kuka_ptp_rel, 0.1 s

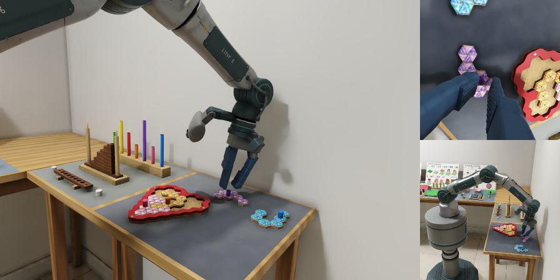R joints 29 54 71 6 67 -69, 595 -285 45, -14 18 -97, -59 78 23, 18. Torso joints 135. Camera -40 -505 307, 90 39 -21, 40 -91 5

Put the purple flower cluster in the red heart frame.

PTP_REL {A1 -0.04, A2 0.19, A3 -0.02, A4 0.02, A5 -0.17, A6 0.01}
GRIP(17.6)
